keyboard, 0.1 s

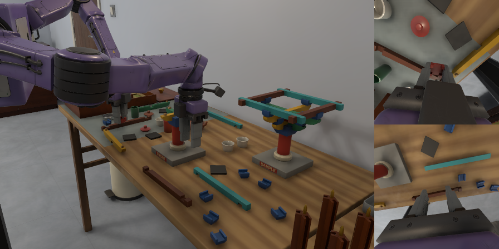R 9 365 819, -1 100 0, 56 1 -83, 44. L -274 450 1220, 0 100 0, -51 0 -86, 31. Base. Camera 1304, 0 36 93, 100 0 0

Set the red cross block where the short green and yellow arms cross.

R> d9 f10 s19 L> d8 r16 s6 e1 x9
